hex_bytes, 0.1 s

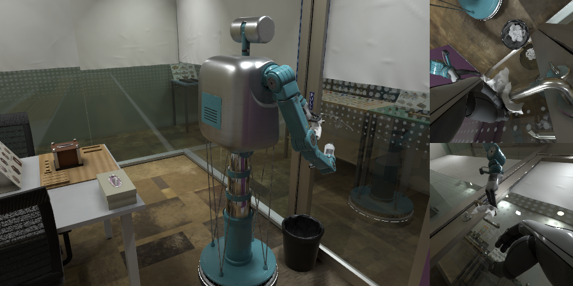R 641 656 1634, 37 50 78, 22 -87 45, 30, tips 15 24 124, 24 69 126, 7 70 125. L 621 493 1816, 90 27 33, 3 -81 58, 0, tips 13 -42 125, 21 -49 125, 5 -50 126. Base. Camera 1517, -1 34 94, 100 2 0

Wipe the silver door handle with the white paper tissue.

800800800800800800AF480080080080080080080080080088484C7EC800800800FFF800800800800800800800800800800800800
